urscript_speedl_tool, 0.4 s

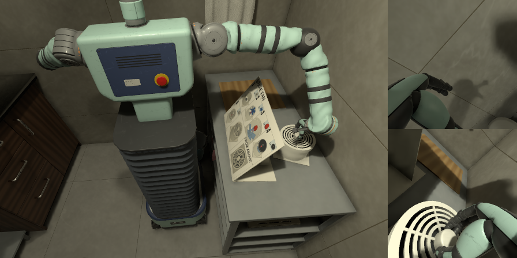R 444 707 580, 0 100 -1, 22 1 98, 27, tips 13 19 105, 20 58 105, 5 60 105. L -398 547 1029, 0 100 0, 9 0 -100, 81, tips 13 10 103, 18 -89 104, 3 -89 105. Base. Camera 817, -3 74 67, 100 4 0

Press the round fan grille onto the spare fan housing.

speedl(in_tool([0.002, -0.001, 0.016, 0.00, 0.00, 0.00]), a=5) # right
rq_move(215) # right
set_thumb([0.000, -0.008, 0.001]) # right
set_index([0.001, 0.003, -0.001]) # right
set_middle([0.000, 0.004, 0.000]) # right
speedl(in_tool([0.000, 0.000, 0.000, 0.00, 0.00, 0.00]), a=5) # left
rq_move(0) # left
set_thumb([0.000, 0.000, 0.000]) # left
set_index([0.000, 0.000, 0.000]) # left
set_middle([0.000, 0.000, 0.000]) # left
set_base([0.000, 0.000, 0.000])
